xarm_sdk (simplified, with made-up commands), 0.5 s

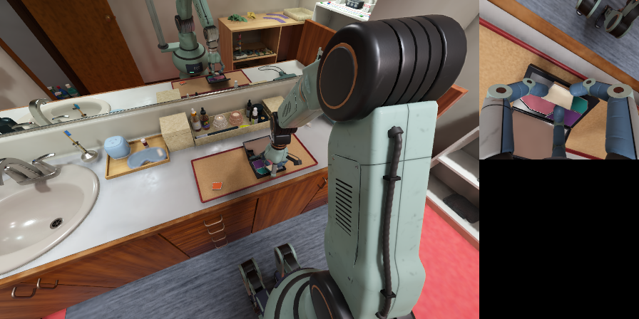R 402 -107 28, -1 -1 -100, 3 100 -1, 36, tips 0 -26 132, 23 13 132, -22 12 132. Base. Camera 53 183 638, 58 -22 -79, -36 -93 0
arm.set_servo_cartesian([401.7, -107.2, 28.4, -179.2, -0.3, 178.5])
arm.set_gripper_position(214)
arm.move_thumb(0.0, -26.2, 131.5)
arm.move_index(23.2, 12.7, 132.2)
arm.move_middle(-21.8, 12.1, 132.1)
base.move(0.0, 0.0, 0.0)

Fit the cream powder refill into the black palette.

arm.set_servo_cartesian([411.9, -111.1, 20.9, -179.4, -0.7, 178.0])
arm.set_gripper_position(197)
arm.move_thumb(0.0, -25.7, 131.3)
arm.move_index(21.2, 12.3, 130.8)
arm.move_middle(-19.9, 11.6, 131.1)
base.move(0.1, 0.0, 0.0)
